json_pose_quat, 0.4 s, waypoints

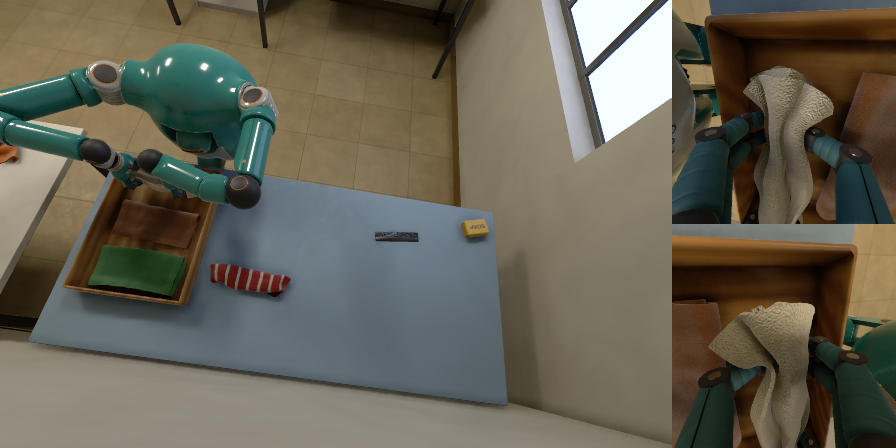R 274 -179 86, -22 -1 -97, -97 -2 22, 18, tips 0 -18 145, 12 18 146, -12 17 146. L 278 -19 85, -22 0 -98, 98 0 -22, 23, tips 0 18 144, 12 -23 147, -12 -22 146. Base. Camera 764 495 1117, -38 4 -92, -13 99 10
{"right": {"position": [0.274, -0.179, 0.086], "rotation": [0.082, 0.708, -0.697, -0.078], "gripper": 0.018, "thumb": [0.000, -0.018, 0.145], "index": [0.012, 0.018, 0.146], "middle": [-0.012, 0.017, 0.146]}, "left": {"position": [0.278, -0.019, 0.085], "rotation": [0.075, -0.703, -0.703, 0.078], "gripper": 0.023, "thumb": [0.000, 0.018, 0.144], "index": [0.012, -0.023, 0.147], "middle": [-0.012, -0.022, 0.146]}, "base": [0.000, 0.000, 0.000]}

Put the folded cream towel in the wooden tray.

{"right": {"position": [0.272, -0.180, 0.086], "rotation": [0.084, 0.709, -0.696, -0.080], "gripper": 0.004, "thumb": [0.000, -0.009, 0.142], "index": [0.012, 0.011, 0.144], "middle": [-0.012, 0.011, 0.144]}, "left": {"position": [0.278, -0.018, 0.084], "rotation": [0.079, -0.703, -0.702, 0.079], "gripper": 0.009, "thumb": [0.000, 0.011, 0.142], "index": [0.012, -0.015, 0.144], "middle": [-0.012, -0.014, 0.144]}}
